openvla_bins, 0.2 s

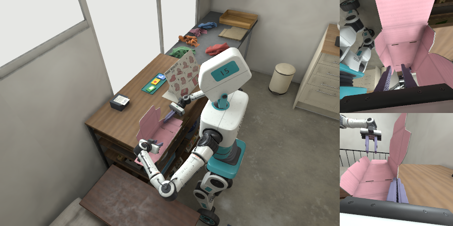R -43 64 1786, -70 66 -28, -68 -49 55, 2. L -76 204 1562, 36 -3 93, -88 -34 33, 36. Base. Camera 2232, -4 -68 -73

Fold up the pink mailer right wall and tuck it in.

128 128 129 130 124 131 0 93 135 120 136 132 126 83 128 128 128
